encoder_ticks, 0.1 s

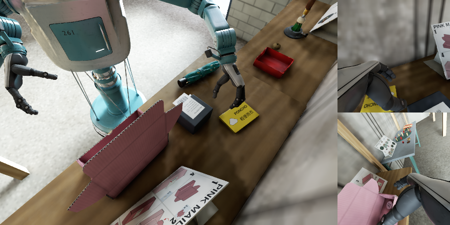R joints 57 32 -43 144 23 -106 150, 486 -98 1075, 59 73 -36, 59 -69 -42, 96, tips 15 -12 123, 21 106 124, 4 106 125. L joints 12 70 -2 96 63 -43 53, 550 484 916, 33 -41 -85, -83 -55 -6, 62, tips 15 -8 124, 21 -85 125, 4 -86 125. Torso joints 266. Base. Camera 914 173 1516, -52 13 -85, 26 97 -1
2700,2410,1561,3684,2311,845,3759,96,15,-12,123,21,106,124,4,106,125,2180,2847,2029,3145,2760,1556,2655,62,15,-8,124,21,-85,125,4,-86,125,266,0,0,2048

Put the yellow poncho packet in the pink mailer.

2701,2408,1559,3684,2310,842,3759,96,15,-12,123,21,106,124,4,106,125,2178,2847,2030,3144,2762,1558,2654,62,15,-8,124,21,-84,126,4,-86,125,266,-28,38,2010
